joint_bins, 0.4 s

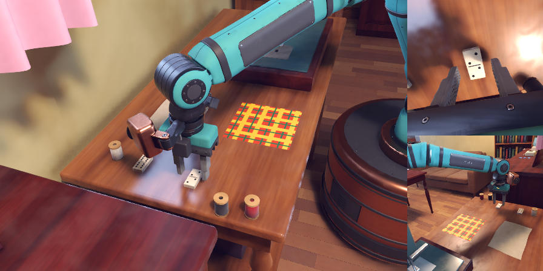R joints 38 31 74 0 74 -38, 762 -551 30, 0 0 -100, 0 100 0, 48. Camera 1287 -272 587, -71 -34 -61, -38 92 -6

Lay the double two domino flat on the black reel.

128 129 130 128 125 128 112
